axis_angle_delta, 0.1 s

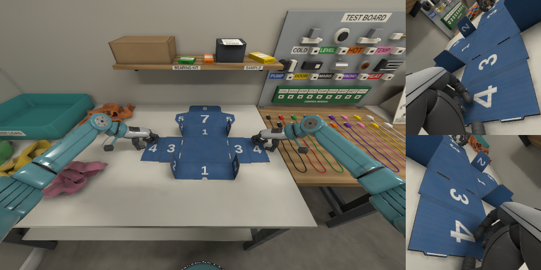R 604 -275 798, 8 11 -99, 51 85 13, 18, tips 15 24 106, 17 70 108, 6 43 74. L 612 256 799, 7 -12 -99, -49 86 -14, 18, tips 15 -23 106, 17 -70 107, 6 -44 75. Base. Head 0 44. Camera 181 0 1288, 72 0 -69, 0 -100 0

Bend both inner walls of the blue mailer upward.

right position: -0.1 0.4 0.1; rotation: 0.83 0.45 0.31 0.4; thumb: 0.2 0.0 0.1; index: 0.0 -0.1 0.0; middle: 0.0 0.0 -0.1
left position: 0.0 -0.3 0.2; gripper: 1.8; thumb: 0.2 0.0 0.1; index: 0.0 0.0 0.0; middle: 0.0 0.0 0.0
base: 0.0 0.0 0.0
head: 0.1 0.0
